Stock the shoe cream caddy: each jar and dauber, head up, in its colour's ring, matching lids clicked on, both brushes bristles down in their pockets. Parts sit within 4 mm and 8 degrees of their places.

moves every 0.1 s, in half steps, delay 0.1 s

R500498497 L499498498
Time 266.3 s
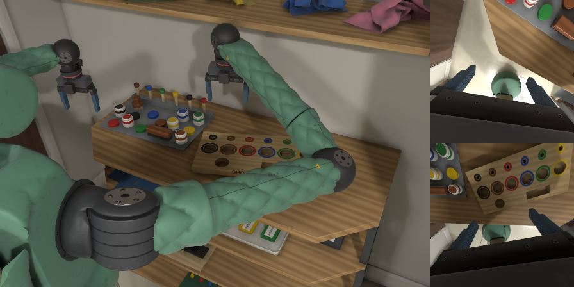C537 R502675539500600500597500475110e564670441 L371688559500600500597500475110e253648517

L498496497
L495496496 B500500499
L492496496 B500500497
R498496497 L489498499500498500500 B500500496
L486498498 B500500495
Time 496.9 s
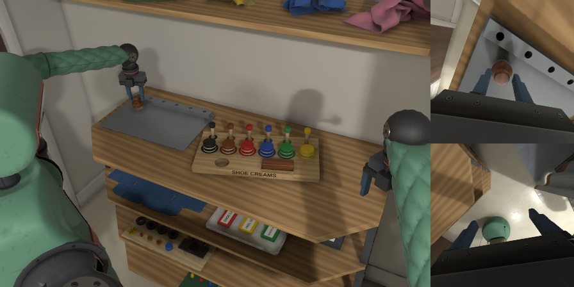C537 R588675411500600500554500416110e567671298 L402730639501600500598499481045e312648553

hold
L499496496500500500479
hold
hold
hold
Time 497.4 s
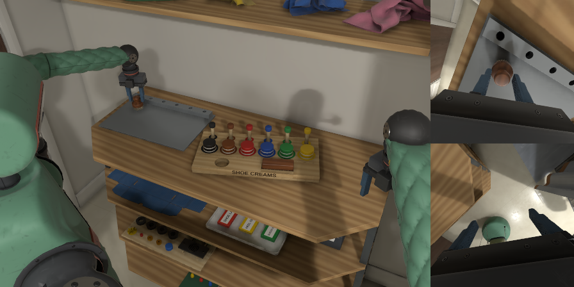C537 R588674411500600500553500416110e567671298 L402730639501600500598499481045e312648553

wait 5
L500496497500500500494
hold
hold
L499496498
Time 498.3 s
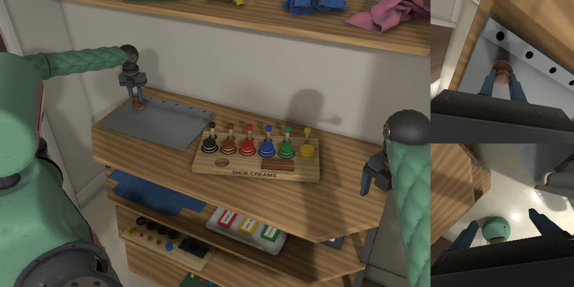C537 R588675411500600500553500416110e567671298 L402730639501600500598499481029e312648553

hold
L500494497
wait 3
L499488496
L502478493
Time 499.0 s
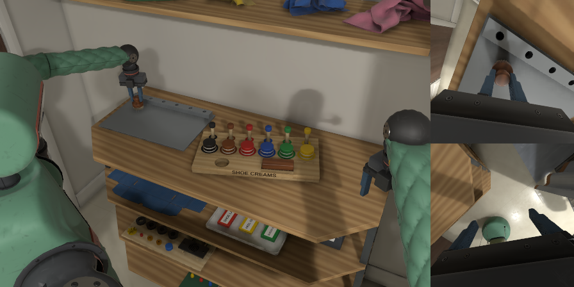C537 R588675411500600500553500416110e567671298 L402730639501600500598499481029e312648553

L519464475
L537456453
L557462430
L569470416
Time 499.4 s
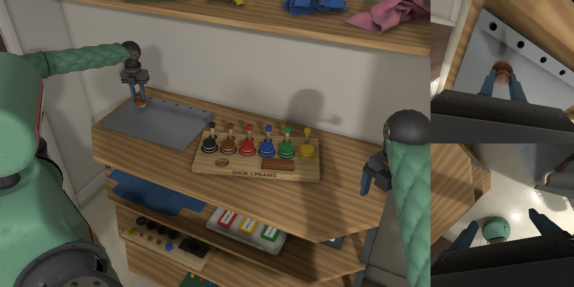C537 R588674411500600500553500416110e567671298 L409723631500600500598500481029e310647552

L576476408e523500513
L576478408e527500515
L577478407e531504517
L576480408e535508519
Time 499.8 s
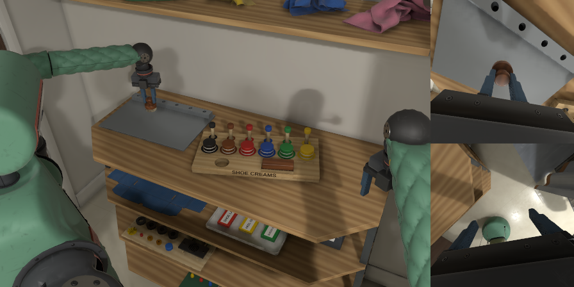C537 R588675411500600500553500416110e567670298 L425719613500600500598500481029e313646554

L576480408e540506522
L577480407500500500500
L576480408
L574482410
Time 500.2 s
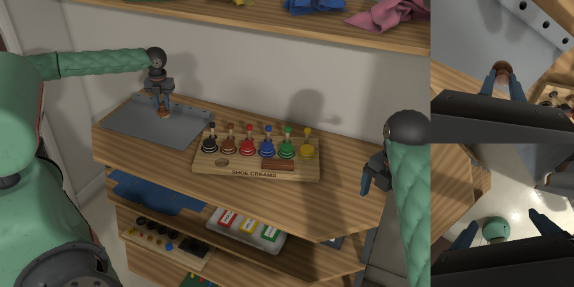C537 R588675411500600500553500416110e567671298 L440715594500600501598500481029e319647557

L576484408
L579486406
L576486408e572508525
L576486406e578502526
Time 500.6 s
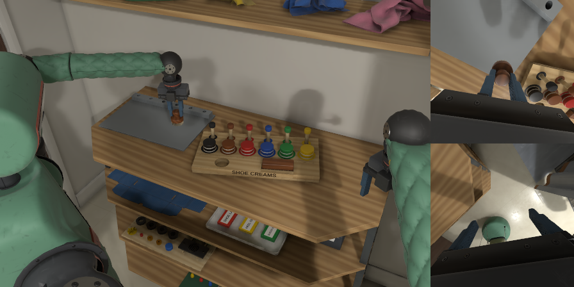C537 R588675411500600500553500416110e567671298 L456713576500600500598500481029e330649561

L576486406
L577490407
L577494407
L576500408
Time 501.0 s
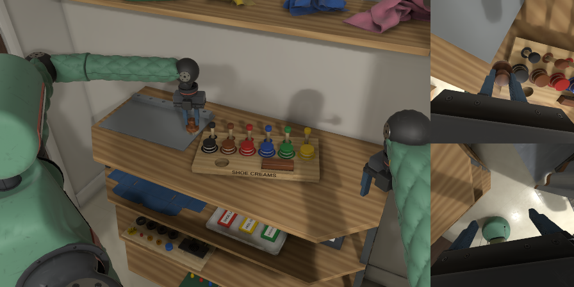C537 R588675411500600500553500416110e567671298 L472712558500600500598500481029e345650565

L576502406500500500500
L576506408e608512512
L573520411
L564534420
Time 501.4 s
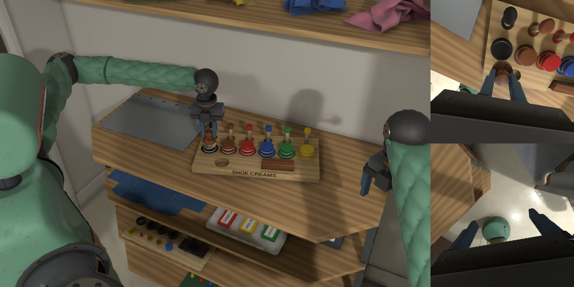C537 R588675411500600500554500416110e567671298 L487714539500600501598500481029e364652567

L546548439
L527546466
L509528488
hold
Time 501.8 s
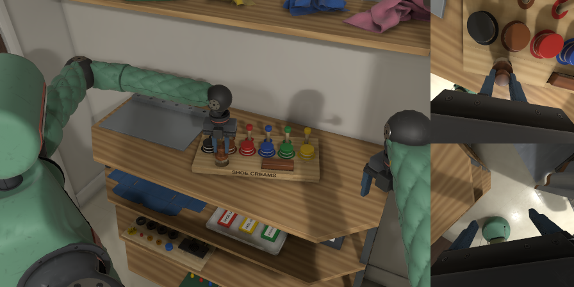C537 R588675411500600500554500416110e567671298 L495723531500600500598500481029e373657567

hold
hold
hold
L500498500
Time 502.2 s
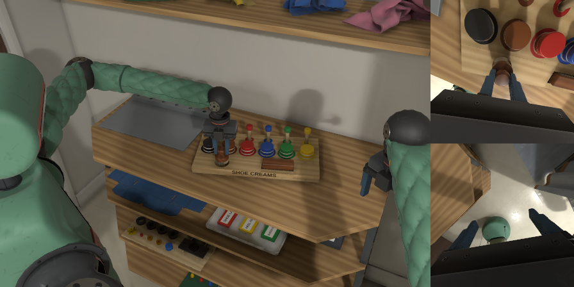C537 R588674411500600500553500415110e567671298 L494723531500600500598500481029e373657567

L497500500
L497504500
L497508500
L499510498
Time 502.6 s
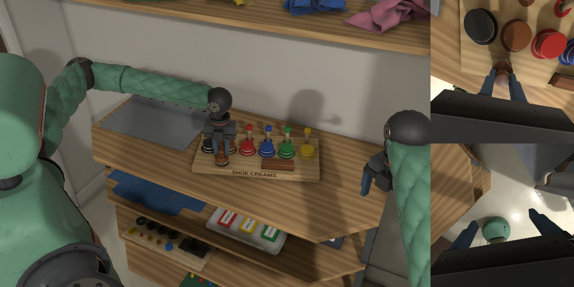C537 R588675411500600500553500416110e567671298 L494725531500600500598500481029e373657567

L499510498
L499508498
L499508498
L499508498
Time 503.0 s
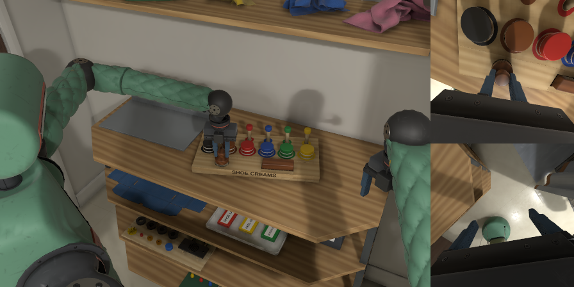C537 R588675411500600500553500416110e567671298 L494727531500600500598500481029e373658567

L499510498
L499508498500500500510
hold
hold
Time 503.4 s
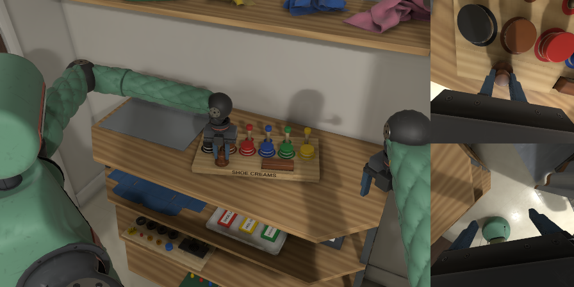C537 R588675411500600500554500416110e567671298 L494729531500600500598500481039e374659567

hold
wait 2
L499490498e510494500
L499482498
L499472498
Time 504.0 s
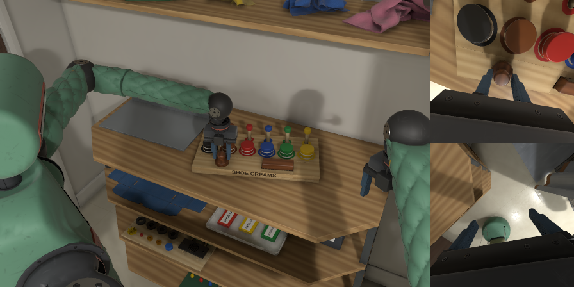C537 R588674411500600500553500416110e567670298 L494728531500600500598500481039e373658567

L496468495502500499540
L492450486512500493540
L484438469525500486540
L474430450532500483540
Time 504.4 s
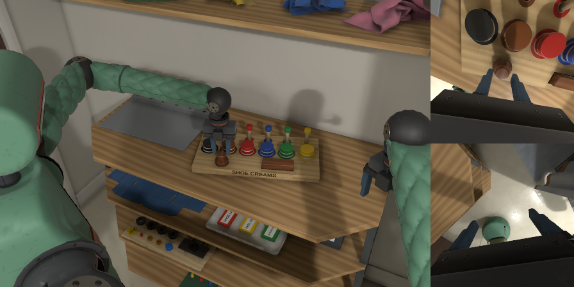C537 R588675411500600500553500416110e567670297 L493721530503600506598498481053e371655567

L465434438532500483531
L467446444532500483500e506484501
L478462459529500482500
L488478479519500488500
